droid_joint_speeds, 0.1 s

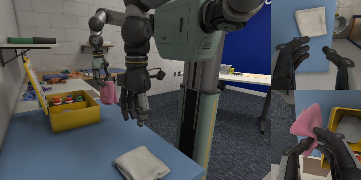R joints 113 52 -122 126 -73 9 148, 400 -260 205, -10 0 -99, 97 21 -10, 6, tips 0 -13 144, 23 3 146, 0 10 147, -23 1 146. L joints 110 45 -118 117 -72 7 64, 466 232 212, -1 1 -100, 9 100 1, 31, tips 0 25 145, 23 -23 147, 0 -23 147, -23 -23 146. Torso joints 774. Base. Camera 676 580 412, -49 -83 -28, -86 51 1

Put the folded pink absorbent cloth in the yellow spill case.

[-0.15, 0.01, -0.08, -0.46, -0.02, 0.16, -0.16, 1.00, 0.000, 0.000, 0.000, 0.000, 0.000, 0.000, 0.000, 0.000, 0.000, 0.000, 0.000, 0.000, 0.00, 0.00, 0.00, 0.01, 0.00, 0.00, 0.01, 0.75, 0.000, 0.000, 0.000, 0.000, 0.000, 0.000, 0.000, 0.000, 0.000, 0.000, 0.000, 0.000, 0.000, 0.000, 0.000, 0.00]
